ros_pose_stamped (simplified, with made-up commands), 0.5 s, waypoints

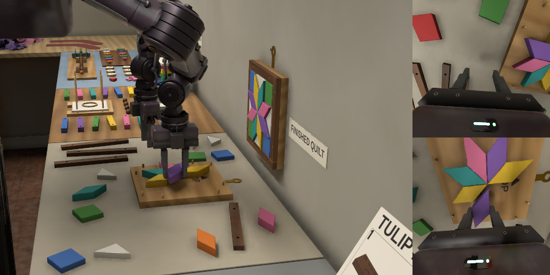R 365 -58 63, 0 0 -100, 100 0 0, 37. L 326 177 72, 0 -1 -100, 14 -99 1, 54. Base. Camera 151 -1359 600, 21 92 -32, 98 -22 1
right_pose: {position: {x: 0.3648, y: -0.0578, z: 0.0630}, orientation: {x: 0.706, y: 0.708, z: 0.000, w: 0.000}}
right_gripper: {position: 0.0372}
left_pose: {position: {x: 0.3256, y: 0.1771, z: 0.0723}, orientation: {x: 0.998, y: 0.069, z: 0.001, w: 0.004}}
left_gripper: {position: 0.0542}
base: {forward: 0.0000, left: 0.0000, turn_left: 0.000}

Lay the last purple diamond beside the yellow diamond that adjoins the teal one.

right_pose: {position: {x: 0.3645, y: -0.0576, z: 0.0408}, orientation: {x: 0.706, y: 0.708, z: 0.000, w: 0.000}}
right_gripper: {position: 0.0313}
left_pose: {position: {x: 0.3121, y: 0.1620, z: 0.0728}, orientation: {x: 0.998, y: 0.070, z: 0.001, w: 0.004}}
base: {forward: -0.0001, left: 0.0000, turn_left: 0.000}
